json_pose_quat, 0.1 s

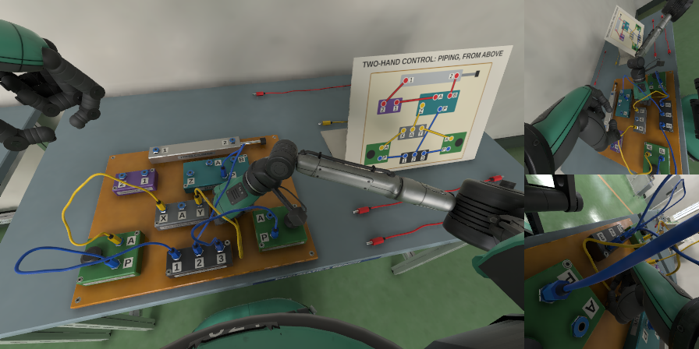R 361 -2 810, 21 5 -98, -28 96 -1, 0, tips 18 39 107, 19 52 108, 7 43 72, -10 40 63, -21 39 57. L 335 155 1137, 0 0 -100, -58 82 1, 6, tips 17 -32 107, 18 -62 108, 7 -43 74, -10 -40 66, -21 -39 60. Base. Head -11 49. Camera 117 -15 1315, 57 -13 -81, -20 -98 2
{"right": {"position": [0.361, -0.002, 0.810], "rotation": [0.110, -0.141, 0.984, 0.010], "gripper": 0.000, "thumb": [0.018, 0.039, 0.107], "index": [0.019, 0.052, 0.108], "middle": [0.007, 0.043, 0.072], "ring": [-0.010, 0.040, 0.063], "little": [-0.021, 0.039, 0.057]}, "left": {"position": [0.335, 0.155, 1.137], "rotation": [0.002, 0.304, -0.953, -0.002], "gripper": 0.006, "thumb": [0.017, -0.032, 0.107], "index": [0.018, -0.062, 0.108], "middle": [0.007, -0.043, 0.074], "ring": [-0.010, -0.040, 0.066], "little": [-0.021, -0.039, 0.060]}, "base": [0.000, 0.000, 0.000], "head": [-0.199, 0.852]}

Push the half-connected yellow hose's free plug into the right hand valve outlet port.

{"right": {"position": [0.361, -0.003, 0.808], "rotation": [0.110, -0.141, 0.984, 0.009], "thumb": [0.018, 0.046, 0.103], "index": [0.020, 0.046, 0.104], "middle": [0.007, 0.043, 0.069], "ring": [-0.010, 0.040, 0.061], "little": [-0.020, 0.040, 0.055]}, "left": {"ring": [-0.010, -0.041, 0.066]}}
